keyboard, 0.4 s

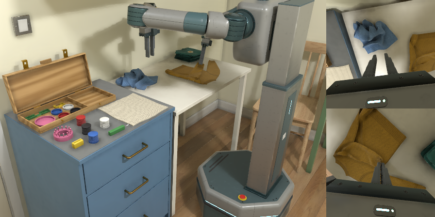R 265 735 2101, -16 97 -19, 10 21 97, 3. L -72 597 1845, 1 100 -1, 63 0 78, 30. Base. Camera 1548, 0 46 89, 100 -1 0

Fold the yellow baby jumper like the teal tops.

R> d4 f1 w1 k3 e1 j2 x2 L> d26 f21 w61
